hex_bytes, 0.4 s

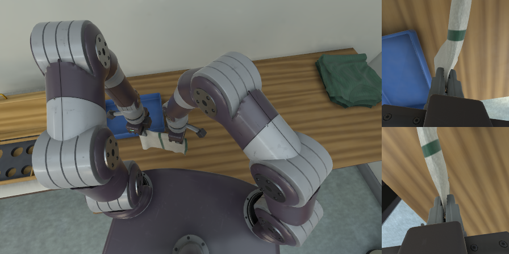R -44 686 306, 0 100 0, 23 0 97, 8. L -193 685 341, 0 100 1, -22 1 -97, 8. Base. Head 8 62. Camera 878, 0 88 47, 100 0 0

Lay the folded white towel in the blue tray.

80C800802800800800F3C7F0801807800800800F2BAB092FAD2800800
